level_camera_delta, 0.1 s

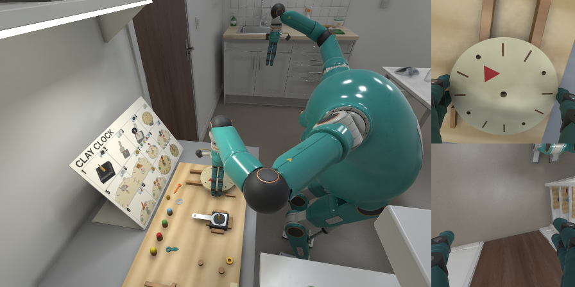R 312 382 1286, 0 100 0, -37 0 -93, 126, tips 0 -75 146, 12 74 147, -12 74 147. L -8 612 588, -6 100 1, 7 -1 100, 126, tips 0 77 144, 12 -74 146, -12 -74 145. Base. Camera 645, -2 61 80, 100 3 0

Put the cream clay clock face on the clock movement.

R500500500 L500500500500500500490t500486505i500509504m500509504 B500500500
